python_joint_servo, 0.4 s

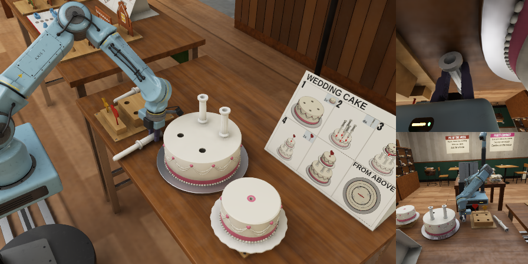R joints -24 61 -53 107 41 62 96, 531 -97 17, -12 -2 -99, 15 -99 0, 21. Torso joints 453. Camera 114 -970 854, 43 63 -65, 82 -57 -1
arm.servo_j([-0.425, 1.061, -0.930, 1.860, 0.711, 1.076, 1.684])
arm.gripper.move(0.021)
torso.move(0.453)

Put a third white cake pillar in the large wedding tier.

arm.servo_j([-0.441, 0.969, -0.971, 1.890, 0.683, 1.081, 1.672])
arm.gripper.move(0.000)
